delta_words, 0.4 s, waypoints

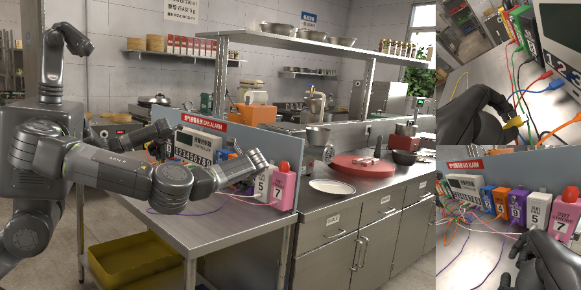R 56 393 1128, -57 74 35, 52 0 85, 14, tips 17 27 106, 17 67 108, 6 43 74, -10 40 66, -22 39 59. L -260 458 1667, 15 98 13, 63 0 -78, 11, tips 15 -33 124, 24 -59 125, 7 -60 125, -10 -43 56, -22 -42 51. Base. Camera 526, 1 21 98, 100 -6 0

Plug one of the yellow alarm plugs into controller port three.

R down 1 away 1 close 1t500500500i500500500m500500500r500500499l500500500 L right 35 down 10 away 28 ccw 2 tipleft 1 close 11t502485495i498508497m499507497r500500500l501501501 B500500500
